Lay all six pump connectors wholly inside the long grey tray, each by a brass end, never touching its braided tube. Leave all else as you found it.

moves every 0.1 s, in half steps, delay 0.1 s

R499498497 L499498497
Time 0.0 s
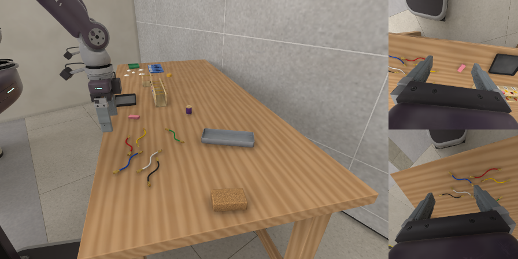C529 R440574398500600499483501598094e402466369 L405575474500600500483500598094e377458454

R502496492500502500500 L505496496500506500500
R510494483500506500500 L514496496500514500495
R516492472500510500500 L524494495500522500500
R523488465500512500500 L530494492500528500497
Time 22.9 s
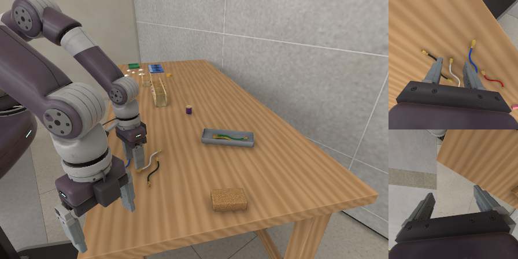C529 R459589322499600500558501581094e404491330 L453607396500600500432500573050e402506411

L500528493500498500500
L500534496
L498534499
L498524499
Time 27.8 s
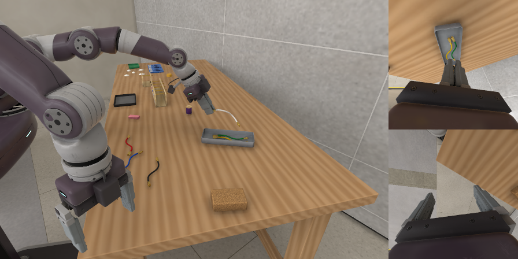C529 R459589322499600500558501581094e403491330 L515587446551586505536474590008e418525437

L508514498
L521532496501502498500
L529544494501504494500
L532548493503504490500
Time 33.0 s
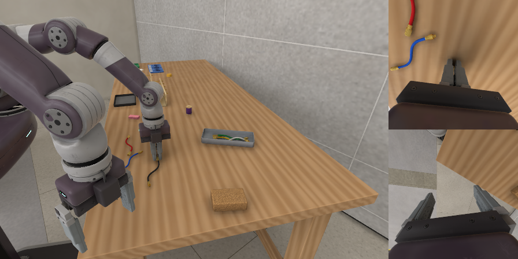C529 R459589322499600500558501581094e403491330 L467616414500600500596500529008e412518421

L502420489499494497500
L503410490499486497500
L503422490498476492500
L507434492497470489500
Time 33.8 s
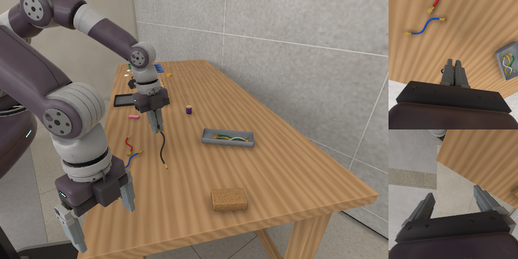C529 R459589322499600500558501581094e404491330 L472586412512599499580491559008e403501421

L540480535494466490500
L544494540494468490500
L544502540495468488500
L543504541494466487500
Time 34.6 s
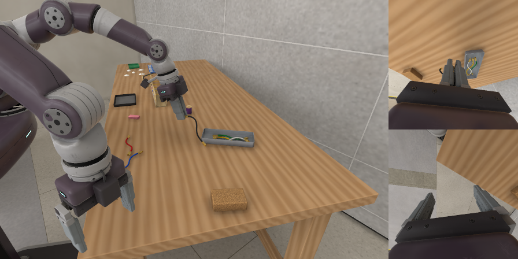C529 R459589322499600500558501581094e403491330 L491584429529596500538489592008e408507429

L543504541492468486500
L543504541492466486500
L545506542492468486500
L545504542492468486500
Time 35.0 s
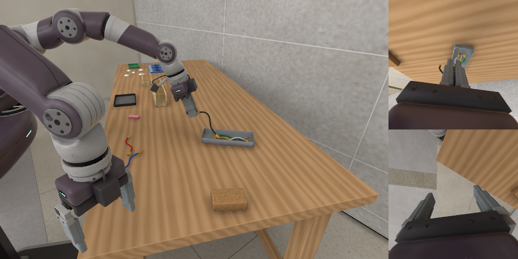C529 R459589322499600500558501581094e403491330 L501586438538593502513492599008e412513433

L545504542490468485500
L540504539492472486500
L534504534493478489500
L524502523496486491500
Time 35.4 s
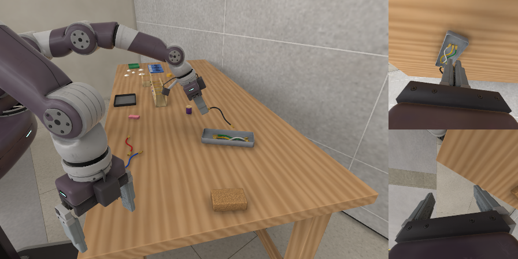C529 R459589322499600500558501581094e403491330 L511587447545589505490499600008e417521437

hold
L499498502
hold
hold
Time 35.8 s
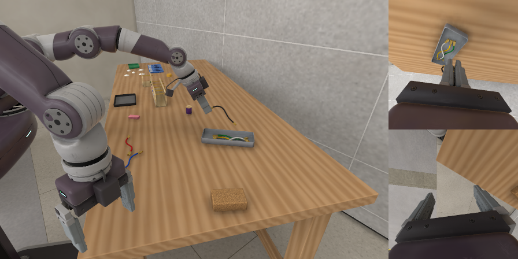C529 R459589322499600500558501581094e403491330 L513588450547588506486501599008e418524438

hold
hold
hold
hold
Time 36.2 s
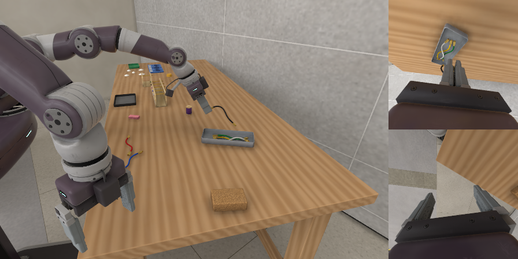C529 R459589322499600500558501581094e403491330 L513588450547588506486501599008e418524438

hold
hold
hold
hold
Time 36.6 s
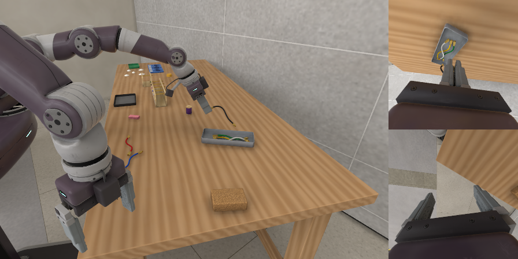C529 R459589322499600500558501581094e403491330 L513588449548588506486501599008e418524438

hold
L509514496500502500500
L522530494500504500500
L530542492503504495500
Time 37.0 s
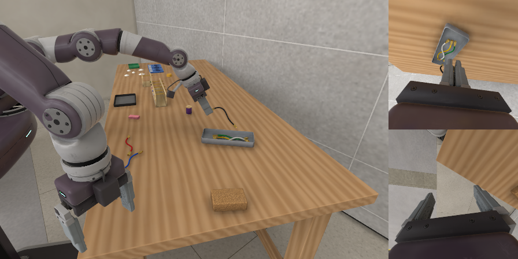C529 R459589322500600500558501581094e403491330 L514589449547588506487500599008e419527438

L533548491503506490500
L525552494503506490500
L508556498503506495500
L489556503501504503500
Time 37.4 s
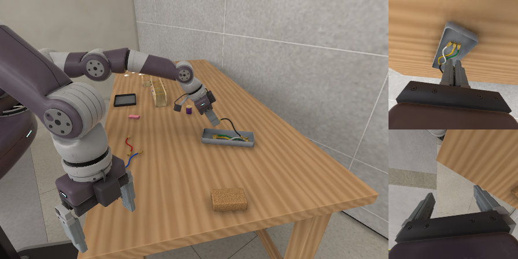C529 R459589322499600500558501581094e403491330 L521601447551586506491499600008e423542437

L475552506499502509500
L478540506500500507500
L487526502
L493516500
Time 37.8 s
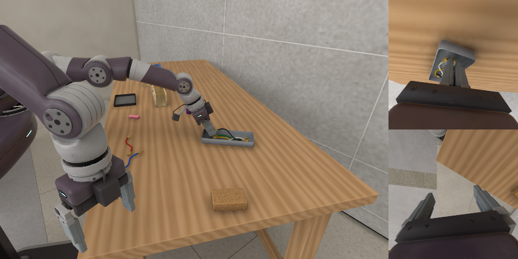C529 R459589322499600500558501581094e403490330 L518612448547588505492498600008e423547438

L496506500500500500507
L497500501
hold
hold
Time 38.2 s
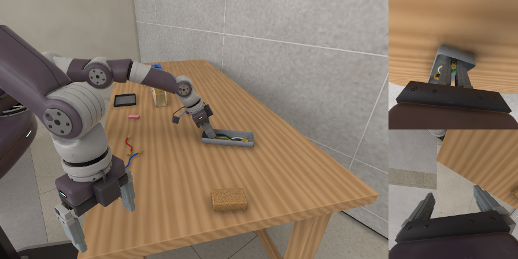C529 R459589322499600500558501581094e403491330 L518614448547588505492498600015e423548438

L497494501
L496478500502504501500
L493460500503508502505
L483450502508516507500
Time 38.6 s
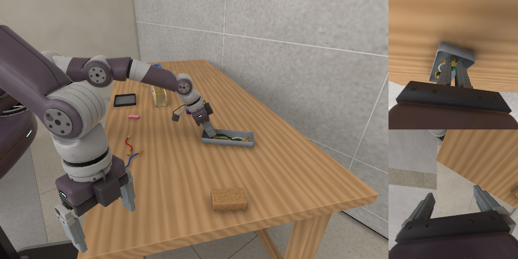C529 R459589322499600500558501581094e403491330 L518611448547588505495497600020e423547438

L469448501513526510508
L452462502515532511500
L441476502514532513508
L435488504514532513500
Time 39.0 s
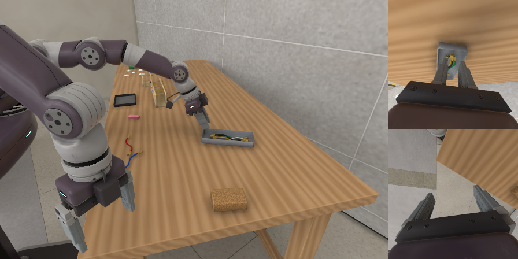C529 R459589322499600500558501581094e403491330 L510602449542591505515488598036e420533438

L435496504514534513508
L435500504512534514500
L435502504511534513506
L435502504511534513500
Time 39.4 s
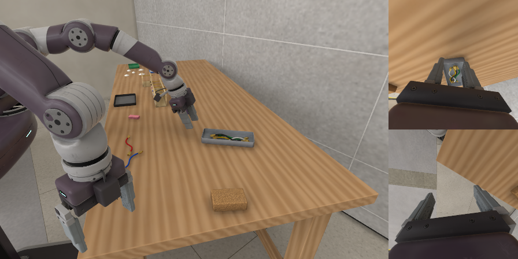C529 R459589322499600500558501581094e403491330 L496601449535594505541481589050e414520438

L433502503511532513500
L435502504509532512500
L435502504508534514500
L435500504508536514500
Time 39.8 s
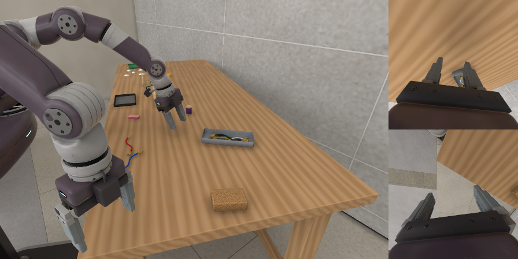C529 R459589322499600500558501581094e404491330 L484602450529596504561478577050e409511439

L435500504506536513500
L433502503506534513500
Re502500501 L435502504506534513500e474484501
L435500504505536512500
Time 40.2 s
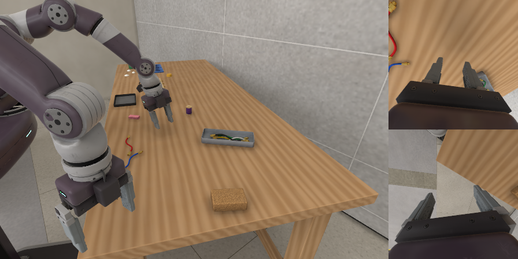C529 R459589322499600500558501581094e404491330 L469603451520598503583482553050e403505439

L435500504505536512500
L435502504505536512500
L435504504502534513500
L435504504500534512500
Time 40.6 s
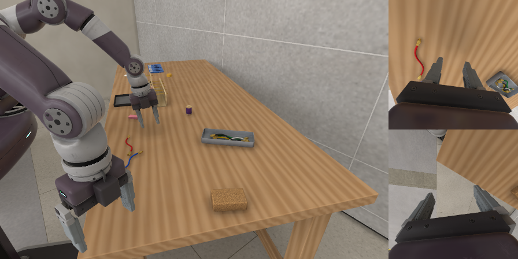C529 R459589322499600500558501581094e404491330 L455603451512599502595488528050e397501440

L435506504500536512500
L438510503500536512500
L439512501500534512500
L445512503499528509500
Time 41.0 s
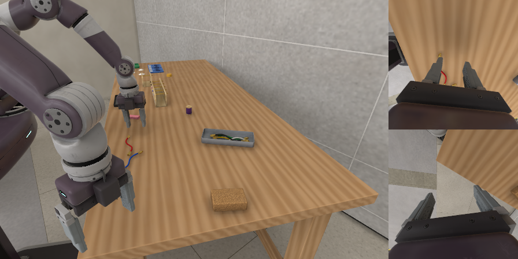C529 R459589322499600500558501581094e404491330 L441605452504600500600496501050e393498441

L457510503499522506500
L474506501
hold
hold
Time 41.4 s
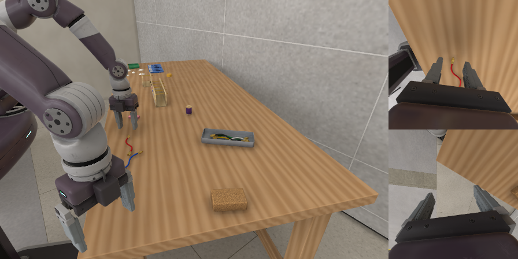C529 R459589322499600500558501581094e404491330 L433607452501600500599499488050e390497441

hold
hold
L500514504500498500474
L499530506
L499536506500498500500
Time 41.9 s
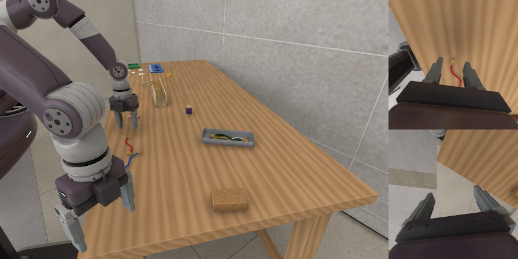C529 R459589322499600500558501581094e404491330 L434609453500600500599500489038e391498442

L498534503
L497526501
L498516499
L500506500
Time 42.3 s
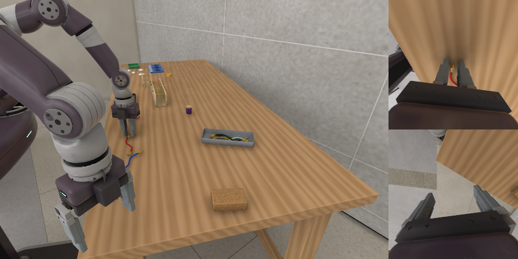C529 R459589322499600500558501581094e404491330 L434616454500600499599500490024e395502443

hold
hold
L497498501500498500483
hold
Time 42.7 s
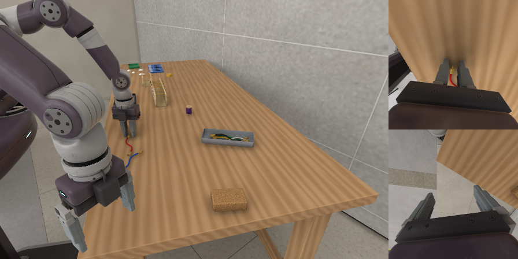C529 R459589322499600500558501581094e404491330 L434617454500600500599500490024e395503443

hold
hold
L498496499
L499480497
L499460495
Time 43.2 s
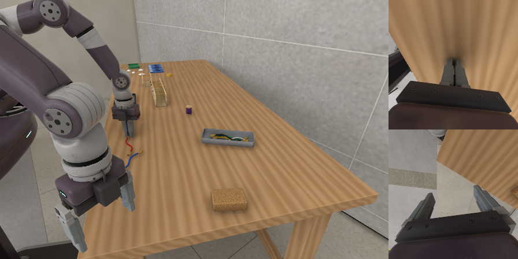C529 R459589322499600500558501581094e404491330 L434617454500600500600500491008e395503443

L498434492501498498500
L498410487501494498500
L499404486501484494500
L503410488501472491500
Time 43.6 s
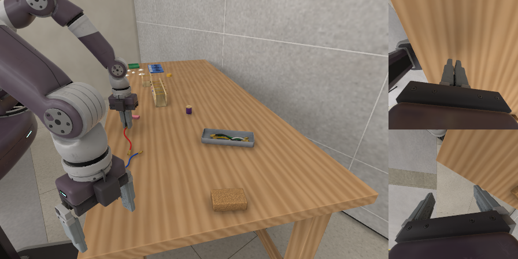C529 R459589322499600500558501581094e404491330 L434603452501600500600499493008e388494440

L519418491500466488500
L538432490498466487500
L561454491498468487500
L577476494498468487500
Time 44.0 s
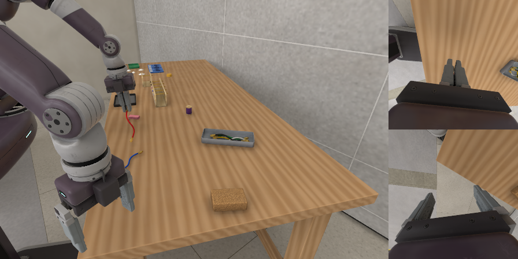C529 R459589322499600500558501581094e404491330 L438585449510599502598489516008e379486437

L584494498495466488500
L586502499495468485500
L586506499495468485500
L584506498495468485500
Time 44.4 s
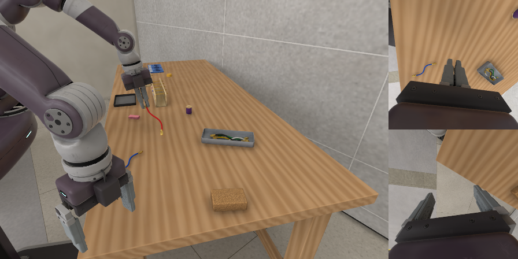C529 R459589322499600500558501581094e404491330 L457583449519598503590482540008e388490437

L584506498494468483500
L584506498492468482500
L586504499491468483500
L586504499490468485500
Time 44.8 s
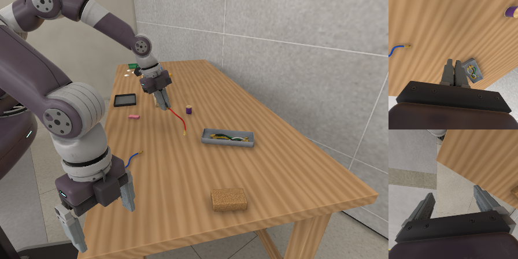C529 R459589322500600500558501581094e404490330 L476584448528596504574475562008e398498437

L583506500490470482500
L583506500490470482500
L586504499489470484500
L584504498489472484500
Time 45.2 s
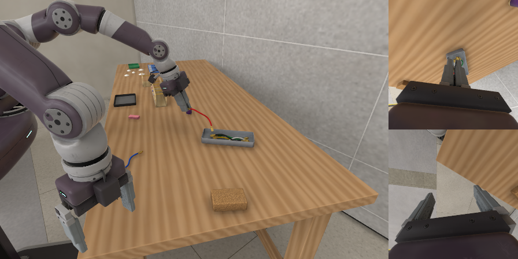C529 R459589322500600500558501581094e403490330 L493585448537593504557474578008e408509437

L572504500490476485500
L556504500493482489500
L529502498
L507500500498498496500
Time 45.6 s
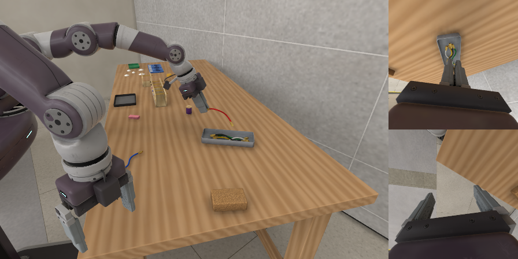C529 R459589322500600500558501581094e403490330 L511586448544589505537477590008e417524437

hold
hold
L499498502501500498500
hold
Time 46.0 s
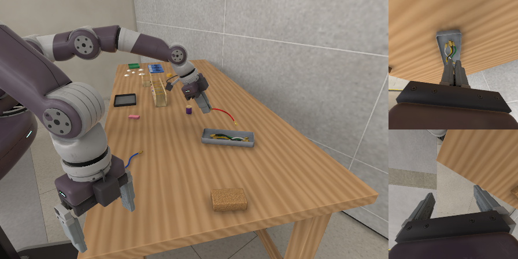C529 R459589322499600500558501581094e403490330 L512587448546589505535477591008e418525437

hold
hold
hold
hold
